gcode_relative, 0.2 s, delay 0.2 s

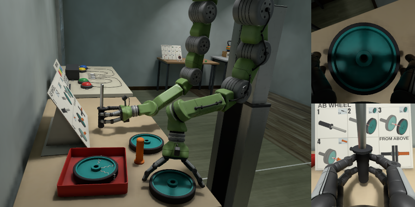R 612 -125 84, 99 -3 -12, -3 -100 0, 23, tips 19 -20 146, 18 19 145, -18 20 146, -18 -20 146. L 426 376 13, 15 36 -92, 92 -39 0, 126, tips 18 98 129, 18 -99 131, -18 -97 132, -18 99 131. Base. Camera 737 1020 536, -32 -90 -31, -95 31 7

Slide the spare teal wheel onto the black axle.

T1 G91 G1 X0.0 Y0.0 Z0.0 A0.0 B0.0 C0.0 S7.9
T2 G91 G1 X0.1 Y-1.4 Z1.1
T2 M100 (thumb) 0.0 -10.3 7.8
T2 M100 (index) 0.0 9.9 6.5
T2 M100 (middle) 0.0 10.1 6.9
T2 M100 (ring) 0.0 -9.4 6.5
